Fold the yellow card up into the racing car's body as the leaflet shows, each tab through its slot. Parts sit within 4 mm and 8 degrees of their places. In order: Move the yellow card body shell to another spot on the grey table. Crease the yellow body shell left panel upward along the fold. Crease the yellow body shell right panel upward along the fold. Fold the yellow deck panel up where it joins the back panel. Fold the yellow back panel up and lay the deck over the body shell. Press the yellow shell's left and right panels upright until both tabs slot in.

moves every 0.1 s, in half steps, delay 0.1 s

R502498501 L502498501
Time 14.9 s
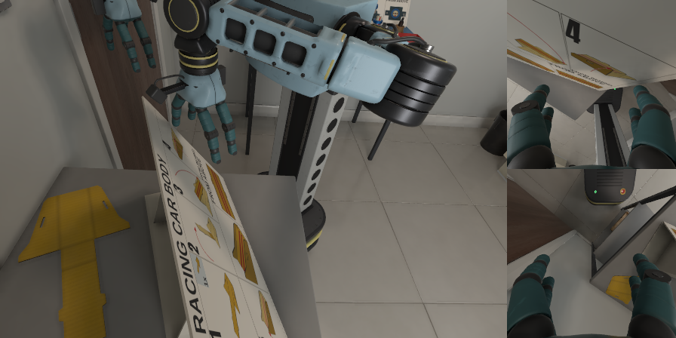C545 R434582420500600500567500425112t519434631i519566631m481566631r481434631e427540495 L482592362500600500433500574112t519566631i519434631m481434631r481566631e555549343

Rt500498499i500503499m500503499r500497499
Rt500490495i500511495m500511495r500489495
Rt500480489i500520489m500520489r500480489 L502500501
Rt500476484i500524484m500524484r500476484
Rt500481486i500519485m500519485r500481485
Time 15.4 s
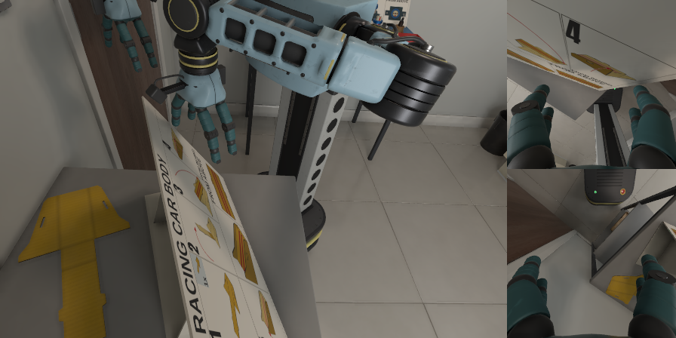C545 R434582420500600500567500425112t519412618i519586620m481586620r481414620e427540495 L482592362500600500433500574112t519566631i519434631m481434631r481566631e555549343

Ri500512490m500512490r500488490
hold
hold
R501504496500504500500t500501501i500499501m500499501r500501501
R494528468496520499500t500506504i500494504m500494504r500506504
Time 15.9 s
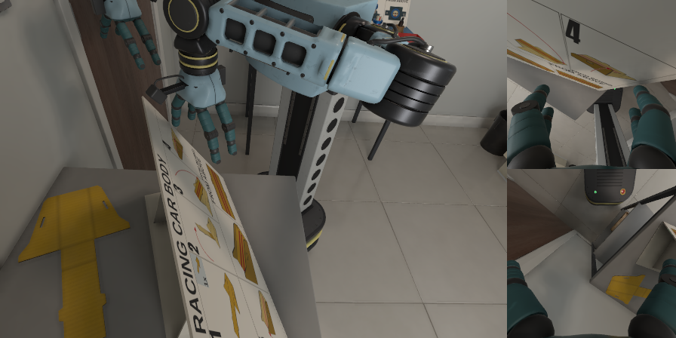C545 R434582419500600500566500425112t519405613i519594613m481594613r481406613e427540495 L482592362500600500433500574112t519566631i519434631m481434631r481566631e555549343

R485556435493538500500
R479578410491552499500t500505504i500494504m500494504r500506504
R476590404488558499500t500502502i500497503m500497503r500503503
R477594406488560499500i500499500m500499500r500501500e503530431
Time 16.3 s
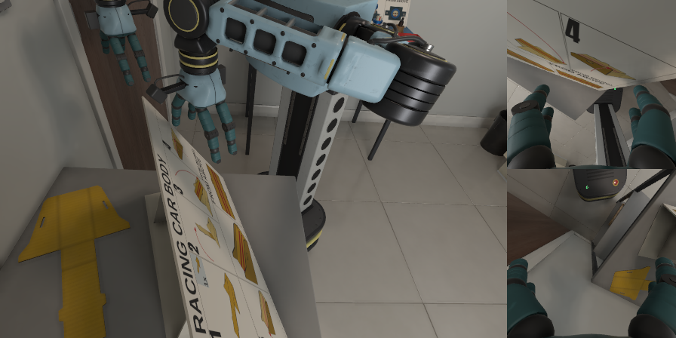C545 R431593407501600497545497411112t519412618i519587618m481587618r481413618e427544485 L482592361500600500433500574112t519566631i519434631m481434631r481566631e555549343

R476598414487560501500t500501500e505532435
R476600418487560501500e508538431
R476604421487560501500e510544435
R475610422486560499500i500502499m500502499r500498499
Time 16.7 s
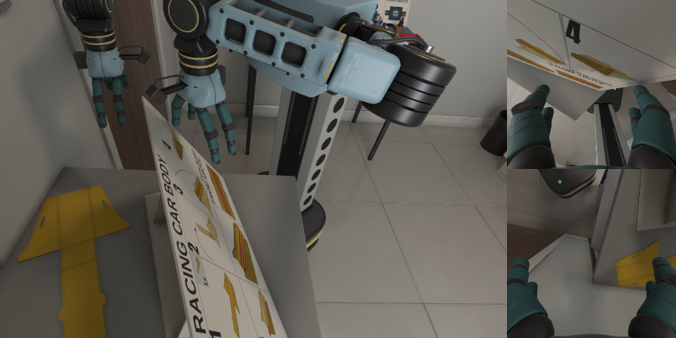C545 R427608394500600492516492402112t519414619i519584620m481584620r481416620e428550473 L482592362500600500433500575112t519566631i519434631m481434631r481566631e555549343

R476614428486560499500
R476618431487560501500
R477614439487556501500
R485582457490540500500
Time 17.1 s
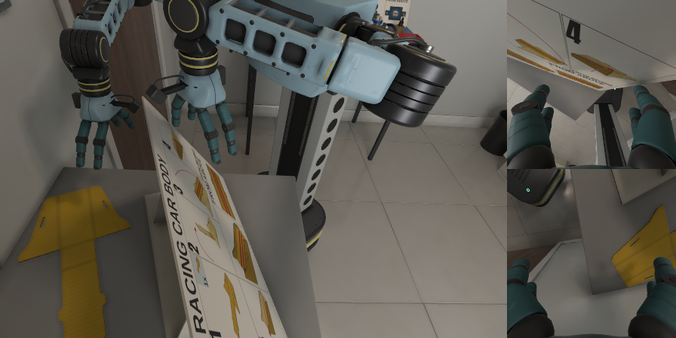C545 R423627381497599487481486403112t519414619i519587618m481587618r481413618e431560462 L482592361500600500433500574112t519566631i519434631m481434631r481566631e555549343

R491544479493522503500
hold
hold
hold
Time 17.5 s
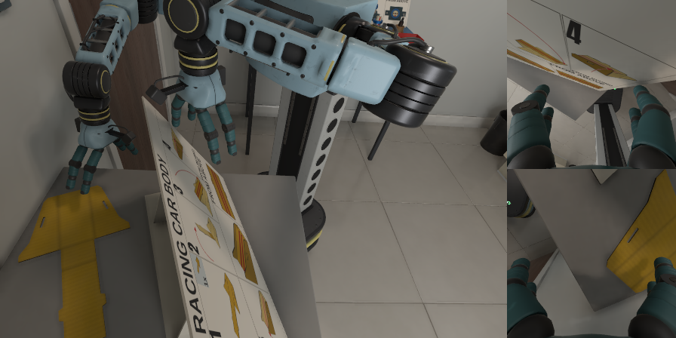C545 R421635376494599484468483407112t519414619i519587618m481587618r481413618e433564460 L483592361500600500433500575112t519566631i519434631m481434631r481566631e555549343

hold
hold
hold
R502498504
hold
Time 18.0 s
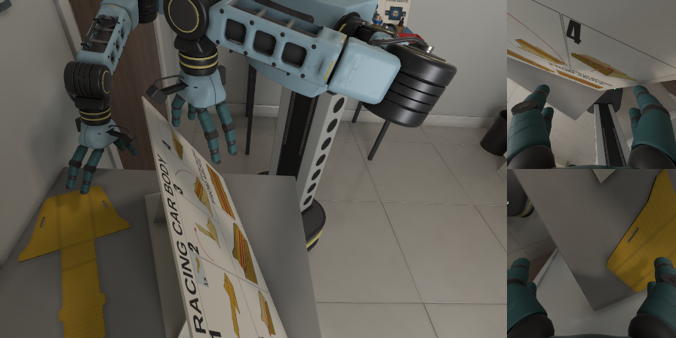C545 R421635376494599484468483407112t519414619i519587618m481587618r481413618e433563460 L482592361500600500433500574112t519566631i519434631m481434631r481566631e555549343

hold
hold
R494534498e509516484
R486564495
R486572495
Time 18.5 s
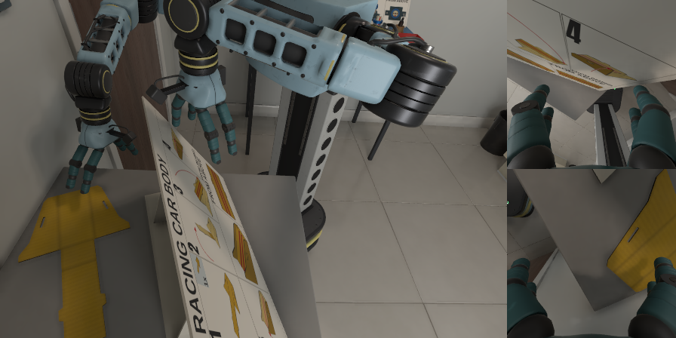C545 R420640376494599484468483407112t519414619i519587618m481587618r481413618e433565459 L483592361500600500433500574112t519566631i519434631m481434631r481566631e555549343

R492552497
R498530499
R503516500
hold
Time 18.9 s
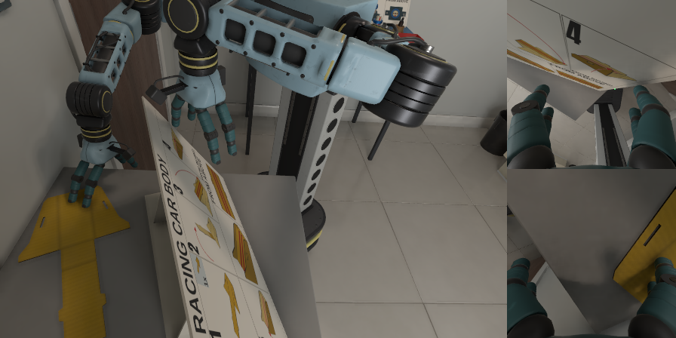C545 R419646375494598483468482407112t519414619i519588618m481588618r481413618e435569457 L483592362500600500433500575112t519566631i519434631m481434631r481566631e555549343

hold
Ri500498501m500498501
hold
hold
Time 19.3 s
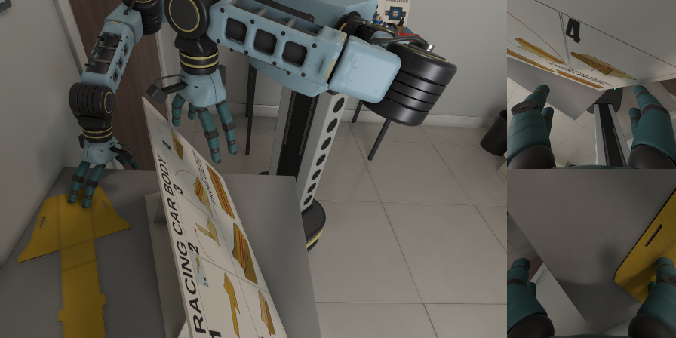C545 R419647375494598482468481407112t519414619i519587618m481587618r481413618e434570457 L483592362500600500433500574112t519566631i519434631m481434631r481566631e555549343

R501504513i500498501
R501504526503500500500
R501504546
R501506563501500498500m500498501
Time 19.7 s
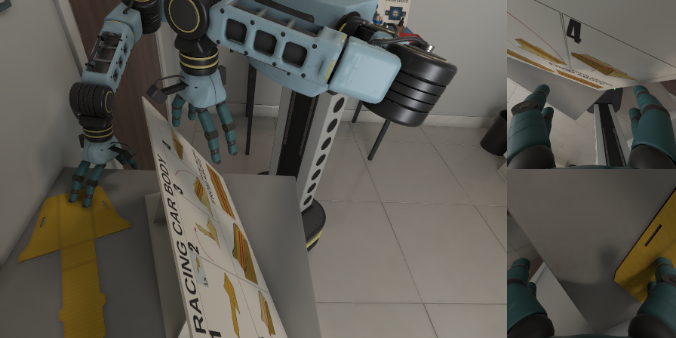C545 R419647377493598481468480407112t519414619i519587618m481587618r481413618e432569461 L483592361500600500433500574112t519566631i519434631m481434631r481566631e555549343

R500506574501500498500
R500506579501500498500e467484565
R498506580500500500500e473484567
R500506579e478484568
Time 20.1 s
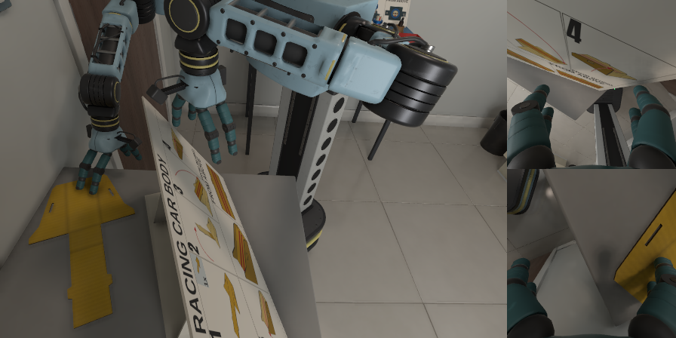C545 R419647388493598479468478408112t519414619i519586618m481586619r481413618e426565473 L483592362500600500433500574112t519566631i519434631m481434631r481566631e555549343

R498506575501496498500e481492563
R495506568501490498500e486494557
R493506557501488498500m500499500
R494506542503490500500
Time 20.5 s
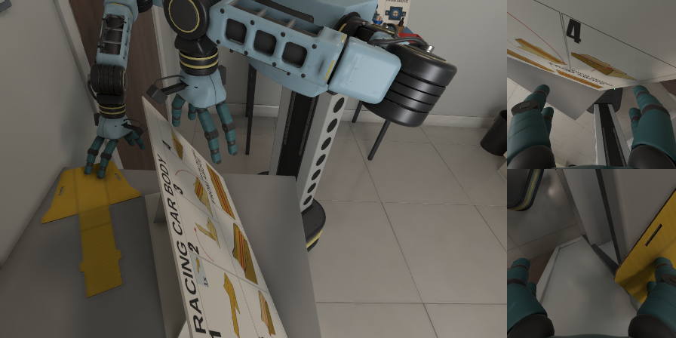C545 R418647400493597477473476407112t519414619i519586619m481586619r481413618e423564484 L483592362500600500433500574112t519566631i519434631m481434631r481566631e555550343

R497506528
Rm500501500
hold
R501504506504500498500
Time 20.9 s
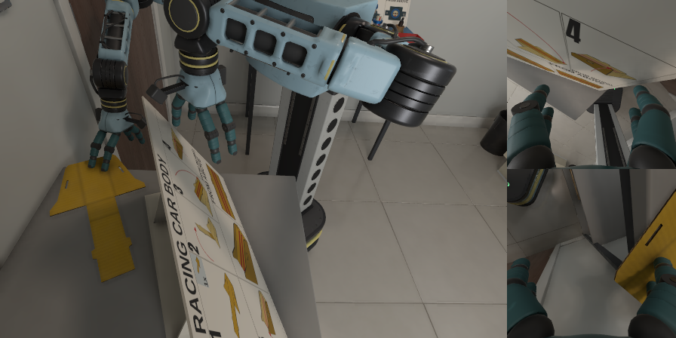C545 R418648403493597477475476406112t519414619i519587618m481588618r481413618e423563487 L483592361500600500433500574112t519566631i519434631m481434631r481566631e555550343

Ri500499501
Rm500498501
R500502503t500506504i500493504m500494503r500506503
R501498498496504502500t500512508i500487508m500488508r500512508
